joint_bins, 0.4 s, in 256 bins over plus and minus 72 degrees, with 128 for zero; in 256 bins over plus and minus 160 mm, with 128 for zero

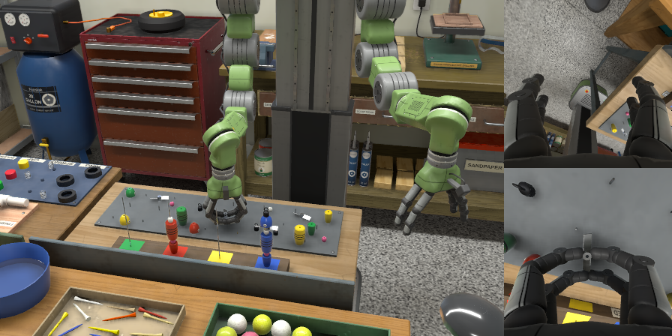R joints -6 -4 18 89 133 130 27, 452 -155 18, 0 0 -100, -37 93 0, 6, tips 19 -12 130, 18 10 130, -18 6 129, -18 -6 129. L joints 20 5 63 40 127 138 -130, 538 366 162, 0 0 -100, 53 -85 -1, 126, tips 18 74 147, 18 -74 147, -18 -74 147, -18 74 147. Torso joints 825. Base. Camera 1589 222 871, -84 -22 -50, -24 97 -2

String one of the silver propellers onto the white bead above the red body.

131 127 162 113 98 166 58 0 128 129 128 128 126 127 128 126 127 128 130 128 128 128 128 128 128 128 128 255 128 128 128 128 128 128 128 128 128 128 128 128 128 128 128 128
